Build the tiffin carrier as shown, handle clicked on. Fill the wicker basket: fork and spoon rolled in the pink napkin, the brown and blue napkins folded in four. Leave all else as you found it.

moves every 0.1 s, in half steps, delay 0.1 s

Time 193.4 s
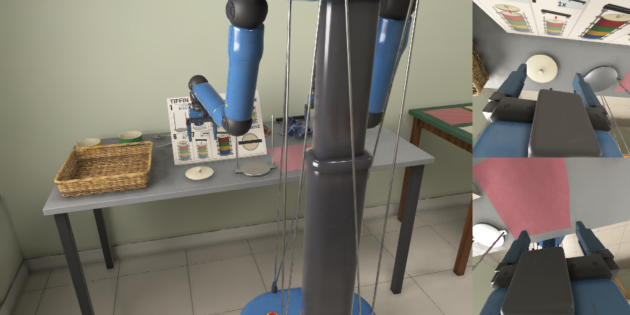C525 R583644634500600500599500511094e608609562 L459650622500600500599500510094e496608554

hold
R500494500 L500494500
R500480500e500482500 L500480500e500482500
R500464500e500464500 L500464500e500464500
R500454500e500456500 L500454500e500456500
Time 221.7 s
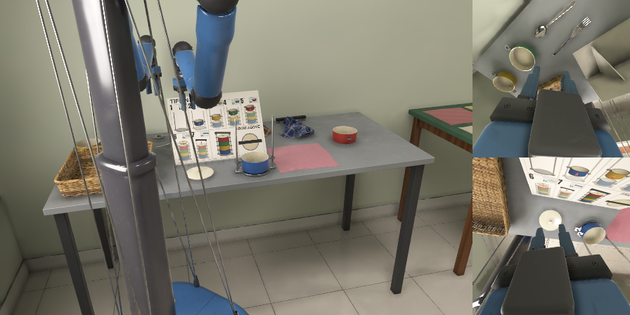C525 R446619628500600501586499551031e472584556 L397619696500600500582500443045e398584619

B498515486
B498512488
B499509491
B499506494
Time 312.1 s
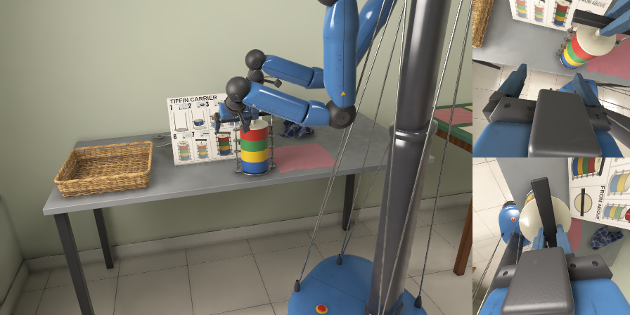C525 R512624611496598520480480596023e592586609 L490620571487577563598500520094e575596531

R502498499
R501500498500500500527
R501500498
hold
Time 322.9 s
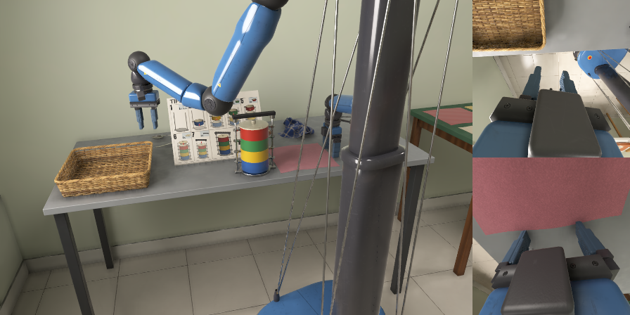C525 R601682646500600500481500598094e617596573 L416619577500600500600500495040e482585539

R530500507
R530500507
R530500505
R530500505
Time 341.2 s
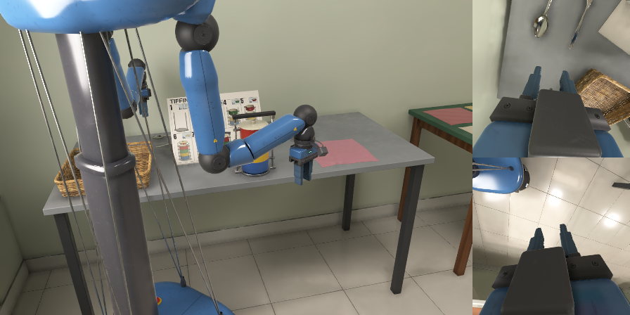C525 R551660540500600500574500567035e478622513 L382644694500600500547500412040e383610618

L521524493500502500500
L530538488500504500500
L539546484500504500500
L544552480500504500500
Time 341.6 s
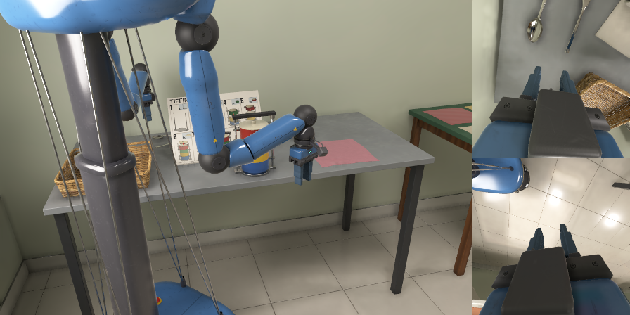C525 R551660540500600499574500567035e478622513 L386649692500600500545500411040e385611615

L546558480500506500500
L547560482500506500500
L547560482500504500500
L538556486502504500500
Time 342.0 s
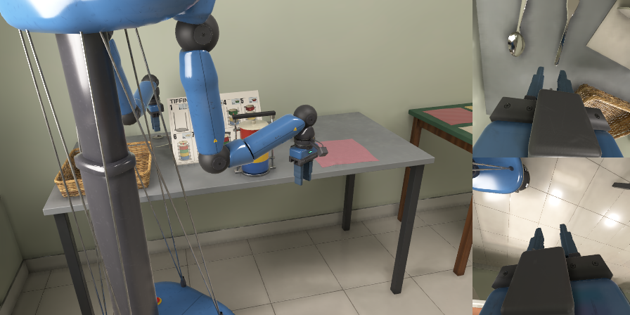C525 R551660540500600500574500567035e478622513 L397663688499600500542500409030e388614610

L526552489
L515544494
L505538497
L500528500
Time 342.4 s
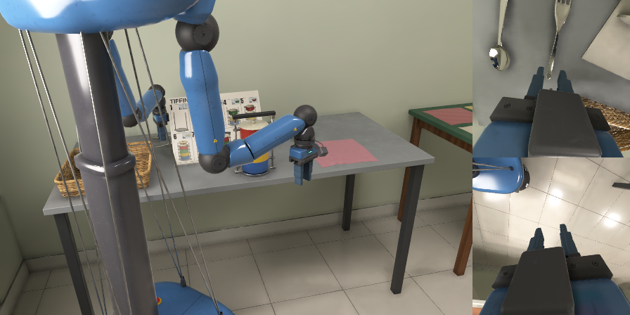C525 R551660540500600500574500567035e478622513 L402674686500600500540500408030e390615607

L500518500
L500508500
hold
hold
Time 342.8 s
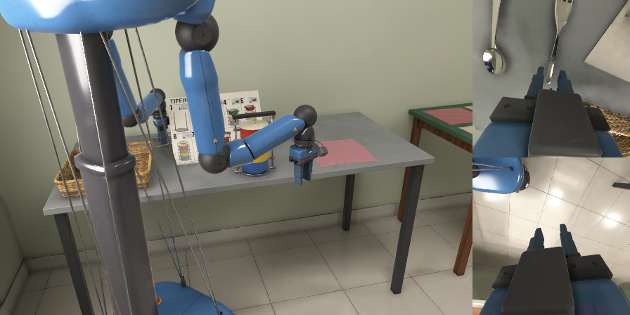C525 R551660540500600500574500567035e478622513 L402677686500600500540500408030e390615607

L500502500500500500496
L500506500
L500510500
L500512500
L500514500500500498500
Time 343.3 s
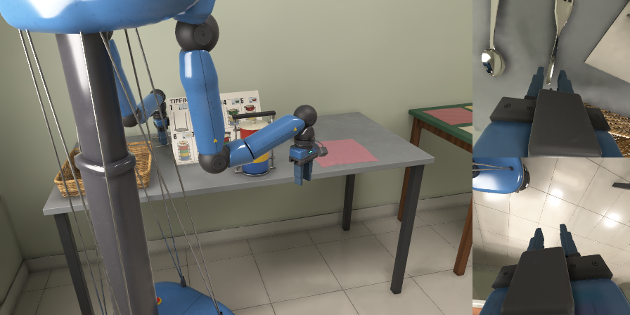C525 R551660540500600500574500567035e478622513 L402679686500600500540500408030e390615607

L500514500
L500510500
L500506500
hold
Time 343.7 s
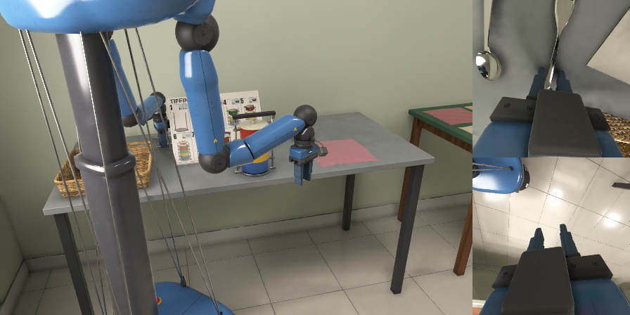C525 R551660540500600500574500567035e478622513 L402682686501600500540500408026e390615607

hold
hold
L500498500498502500474
hold
L500500500500500500500
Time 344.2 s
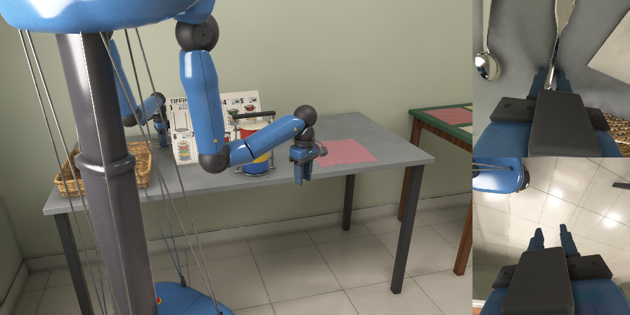C525 R551660540500600500574500567035e478622513 L402682686500600500540499408026e390615608

hold
hold
hold
hold
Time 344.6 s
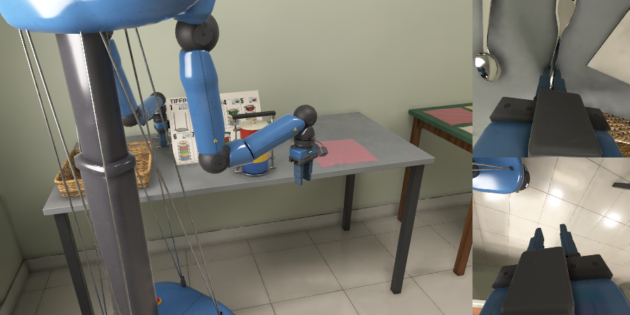C525 R551660540500600500574500567035e478622513 L402682686500600500540499408010e390615608

hold
L500494500
L500486500
L500476500
L500470500
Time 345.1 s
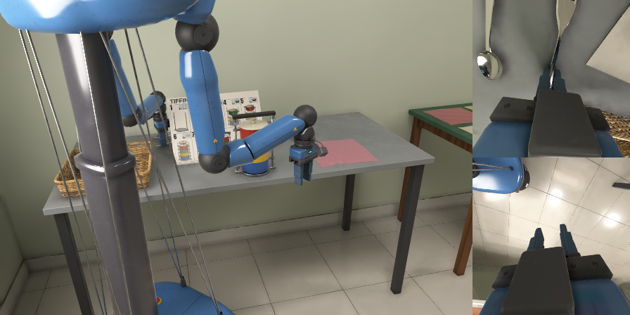C525 R551660540500600500574500567035e478622513 L402680686500600500540499408010e390615607

L500468498
L500470498
L500478500
L500486500
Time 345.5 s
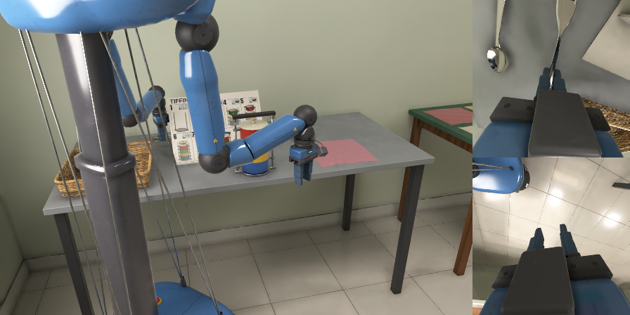C525 R551660540500600500574500567035e478622513 L402674686500600500540500408010e390615607

L500492500
hold
hold
R485498506500498500495 L487490497500506502500
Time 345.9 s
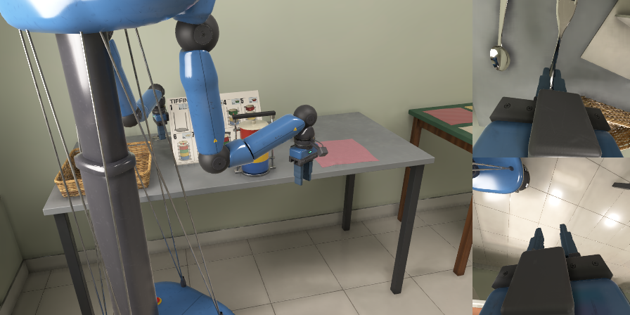C525 R551660540500600500574500567035e478622513 L402672686500600500540499408010e390615607

R466498513502498501500 L472480495500512502500
R450496521502498501500 L457470493500518500500
R438496524503496503500 L443464488500522500500
R427496529503494503500 L436460483500526500500
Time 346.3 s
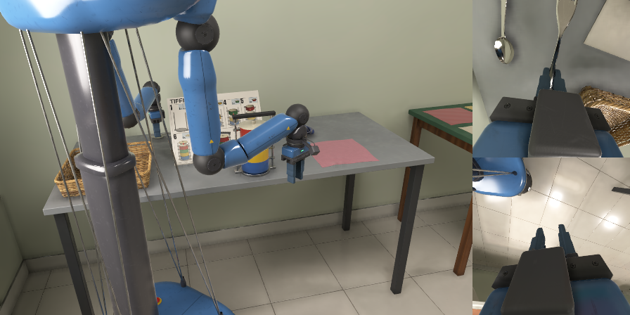C525 R544660543499600500573500568030e474622512 L397668685500600500532500405010e388616606

R424496532503494503500 L435460480500530500500
R422496533503496503500 L445470477500532500500
R422496533503496505500 L459480476500534500500
R422496533505494505500 L469486475500534502500
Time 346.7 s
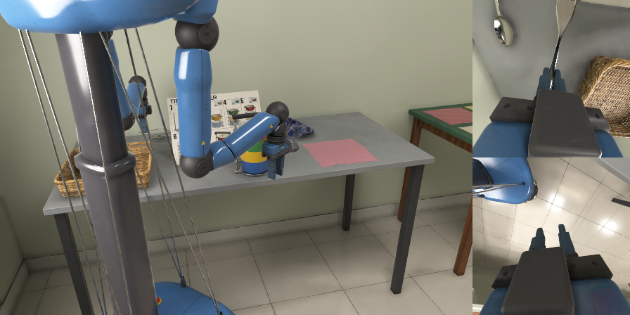C525 R526659551497600502570500571030e465621506 L382660680500600500507500400010e384617602

R424496532505494505500 L471490474500534502500
R422496533503494505500 L472492472498534500500
R422494534503494505500 L474494470498534500500
R423494538505494505500 L479494468500534500500
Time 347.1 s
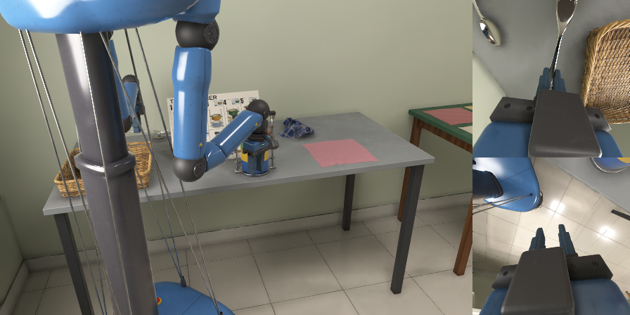C525 R508658558494600505567501574030e461620499 L376658674499600500481500402010e382619597

R424494540505494505500 L486494462500534500500
R424494540506494507500 L497494447500534500500
R426492542506494509500 L505496431500532500500
R427490544507494511500 L521498420498530500500
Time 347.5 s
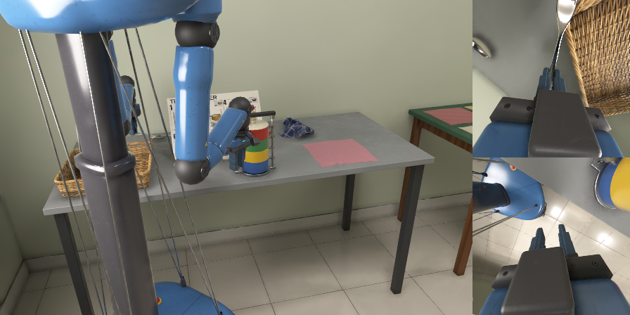C525 R492656567490599508564500577030e463620493 L374657664499600501456500410010e382620589

R425490544507494511500 L536500414498528500500
R425492546506494509500 L545500416500526498500
R427492546506494509500 L550500421500524498500
R425490546506494509500 L557502432498510500500
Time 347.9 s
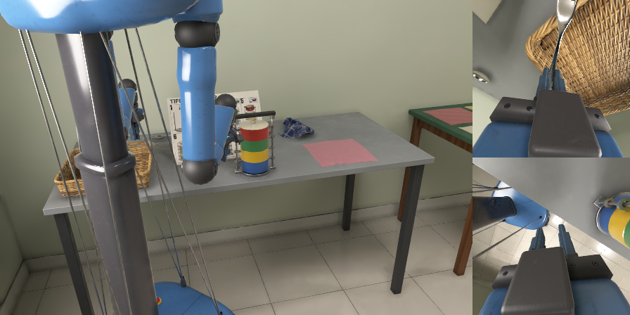C525 R478655575484598511560500580030e469620494 L380657648499600501440500420010e384622572

R426488548508494508497 L561502441498496500500
R428488549509494510497 L567502448500492498500
R430488549507494511500 L570502451500490498500
R438488547506496509497 L570502451500490498500
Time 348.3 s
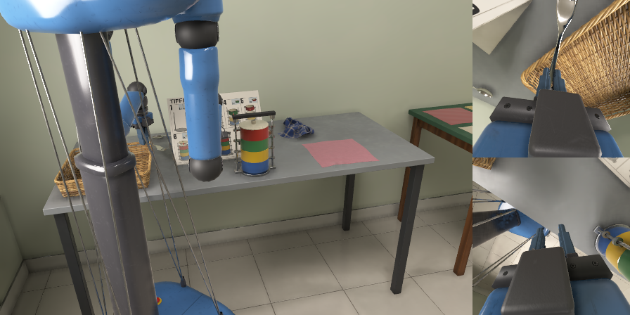C525 R460652586477596516556500583030e473621500 L395657633499600500439499421010e382621558

R443488544504498509500 L568502452500490498500
R447486543504498509500 L563502457500490498500
R449486542506498509500 L555500463500492498500
R449484544506498509500 L543500473500494498500
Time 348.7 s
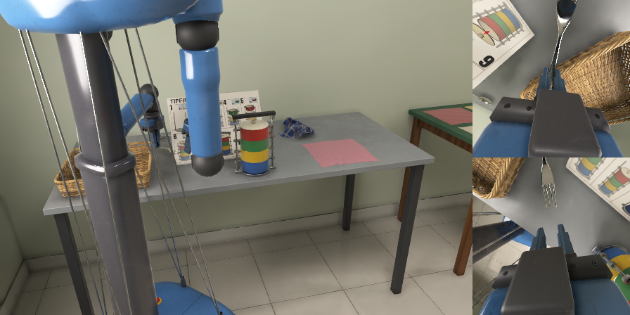C525 R447650595471594519554500584027e473622509 L409657623499600501444500417010e375620554

R449484544506498509500 L530502482498494499500
R454486539504498507500 L516502492
R463490532504500507500
R472492526503500505500
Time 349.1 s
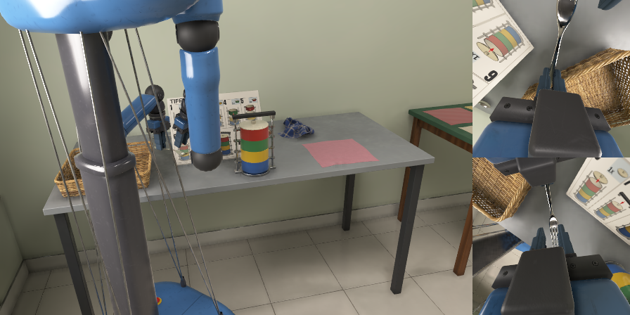C525 R437647604465591521553500585027e472622518 L415657619499600500447499415010e373619555

R479492516503500503500
R489496507
R499498502
hold
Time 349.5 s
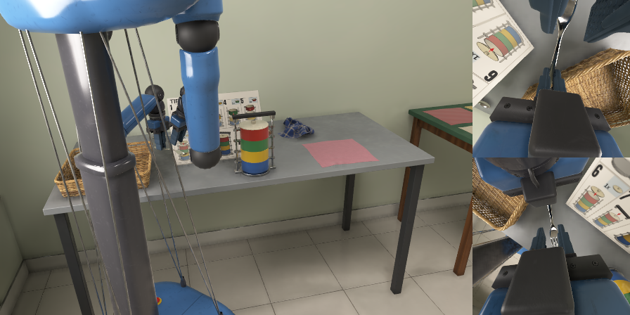C525 R433646607464590523553500585027e471621521 L414658619499600500447499415010e373619555

hold
R498504500500498500497
R495512503
R491518506 L500498498
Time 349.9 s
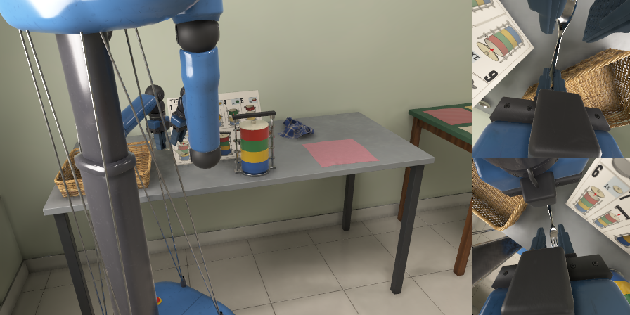C525 R433646607463590523553500585027e471621521 L415658619499600500447499415010e373619555

R489524507
R487524507
R487526507 L500500500
R488526509
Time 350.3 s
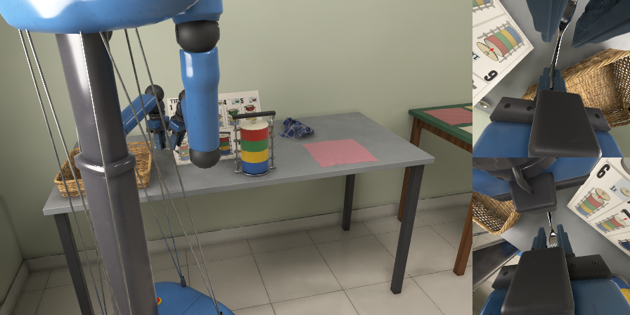C525 R430651609463590523553500585024e471621522 L414657619499600500447499415010e373619555

R490524509
R493518504
R495512503
hold
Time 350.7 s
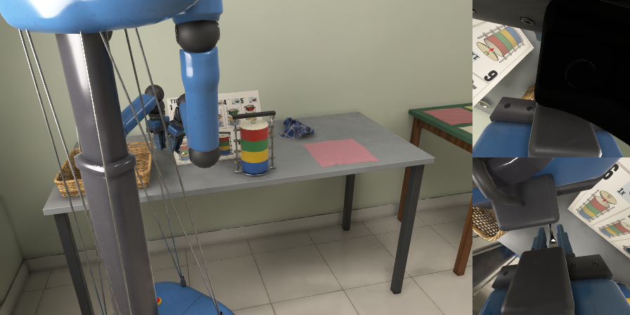C525 R428656611463590523553500585024e470621522 L414657619499600500447499415010e373619555

hold
R500498500500500502500
hold
hold
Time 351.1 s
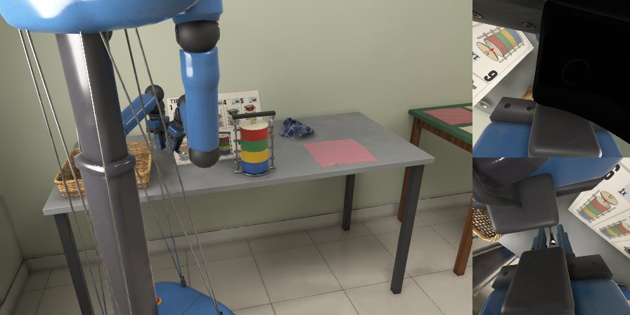C525 R428657611463590523553500585024e470621522 L414657619499600500447499415010e373619555

R500504498500500500494
R500508498501502498476
hold
R500500500500500500500
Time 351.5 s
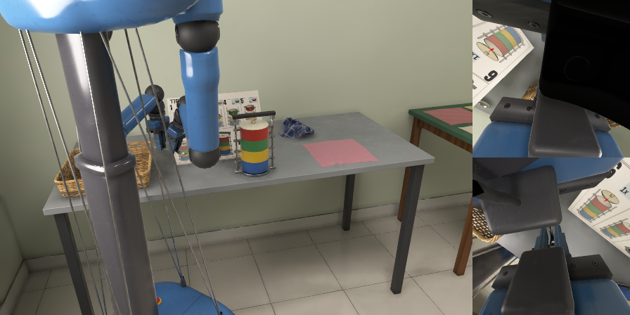C525 R428658611464590524553499585013e470621522 L414657619499600500447499415010e373619555

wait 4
R500500500
hold
hold
hold
R500500500500500500510
R500500500500500500508
hold
hold
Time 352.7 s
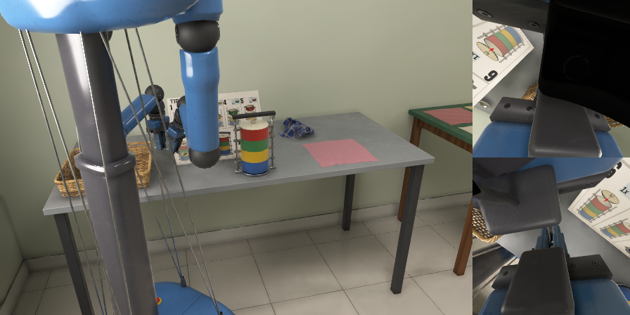C525 R428658611463590523553500585012e470621522 L414657619499600500447499415010e373619555

hold
hold
R498498500500500502500
R495498503501500504500
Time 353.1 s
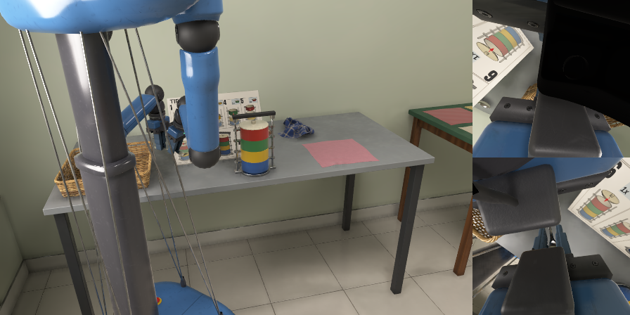C525 R428658611463590523553500585020e470621522 L414657619499600500447499415010e373619555

R493498504503500505500
R491498506503500505500
R495500503503500503500
hold
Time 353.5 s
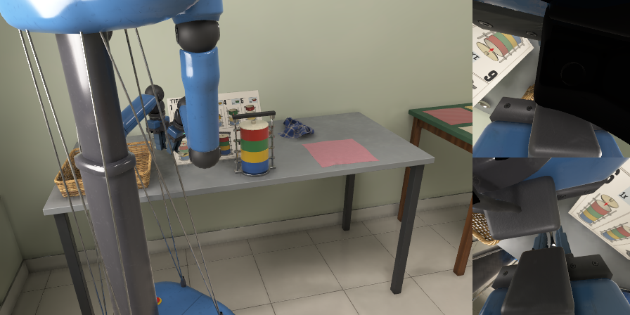C525 R427657612460588525553500585020e470621522 L414657619499600500447499415010e373619555

R500500500500500502500
R498498500500500502480
R500500500500500500500
hold
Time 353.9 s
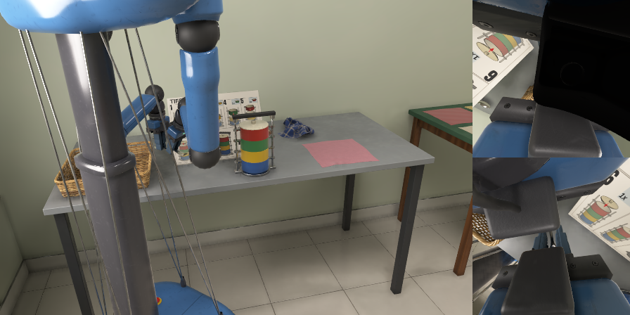C525 R426657612459588526553500585018e470621521 L414657619499600500447499415010e373619555

hold
R500498500
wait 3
L500500500500500500520
hold
hold
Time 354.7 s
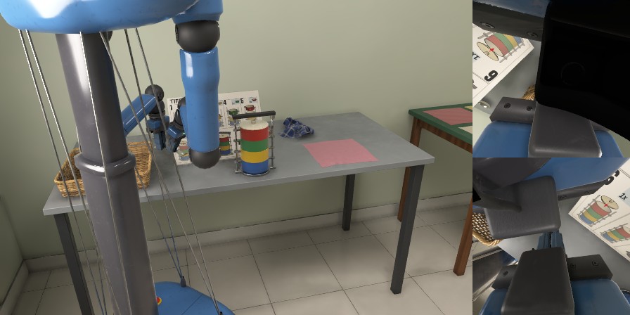C525 R426657612459588525553500585007e470621521 L415657619499600500447499415010e373619555

hold
hold
hold
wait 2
L489498507
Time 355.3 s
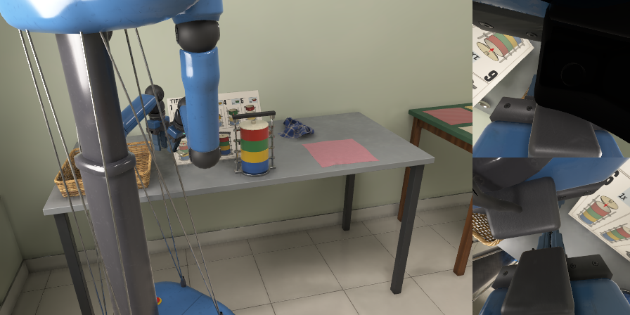C525 R426657612459588526553500585007e470621521 L414657619499600500447499415030e373619555

L477498514
R500500500 L464498522
L456496530502500500500
L450496538
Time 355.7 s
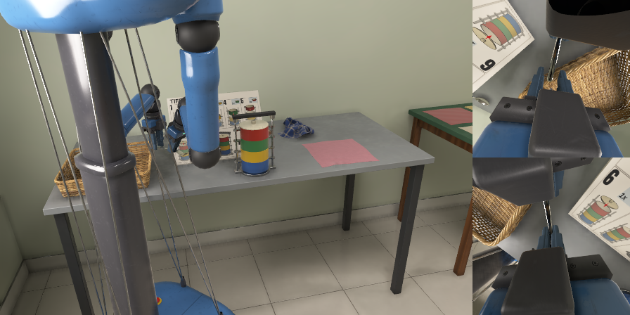C525 R426657612459588526553500585007e470621521 L409657623500600500447500415030e375620554

L445496545500496500500
L441498561500488500500
L438498574500480500500
L443500583500476502500
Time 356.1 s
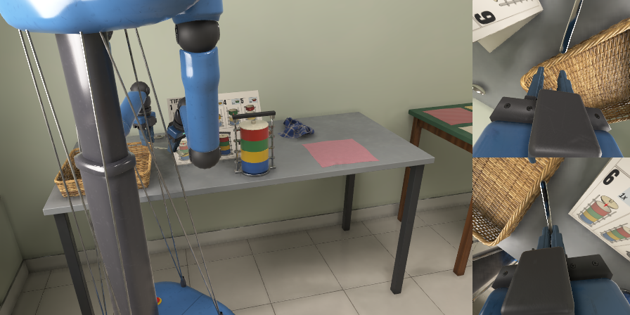C525 R426657612459588526553500585007e470621521 L396657634501600500452500412030e381621558

L451500589500476502500
L465500596500474502500
L480500600502470501500
L493500601502468500500
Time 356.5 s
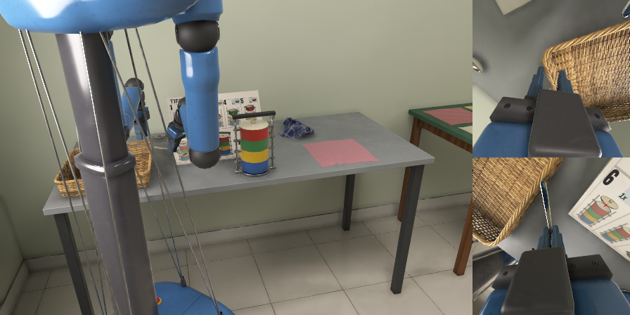C525 R426657612459588526553500585007e470621521 L387657655500600500470500405030e384622576

L499500601500468500500
L504500602500468502500
L507502601502470501500
L518508594502474500500
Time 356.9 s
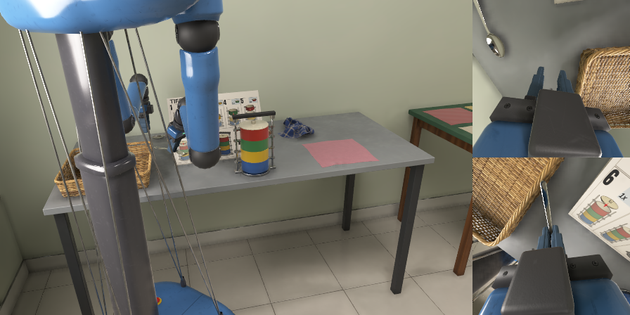C525 R426657612459588526553500585007e470621521 L387657677500600500494500400030e385619597

L529516588502478500500
L541524578502482500500
L549530570502486500500
L554532567500488500500
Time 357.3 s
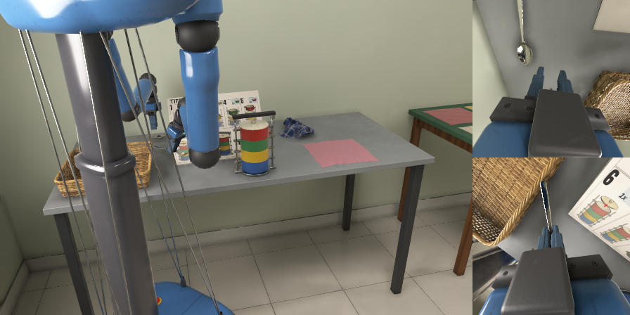C525 R426657612459588526553500585007e470621521 L394662696500600500510500400030e387612614

L554532565500490500500
L548528560502490500500
L542526551502490500500
L532518537502494500500
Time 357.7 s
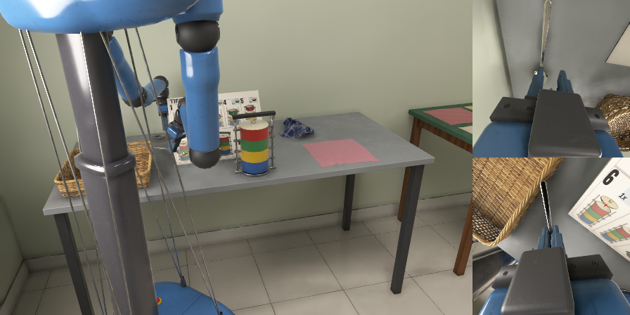C525 R426657612459588526553500585007e470621521 L403668708500600500517500401030e392602629

L522512523502496500500
L511506512
hold
hold
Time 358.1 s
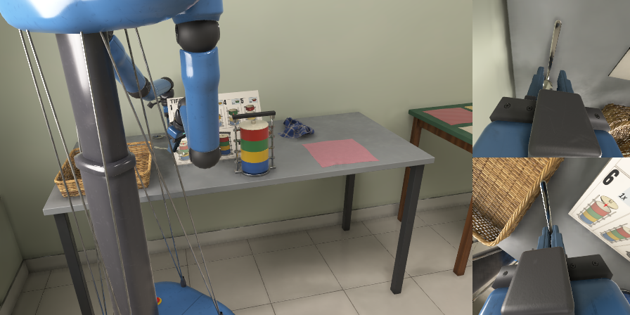C525 R426657612459588526553500585007e470621521 L408671714500600500521500402030e395595637

hold
L500506500500500500494
L498514500
L496524501
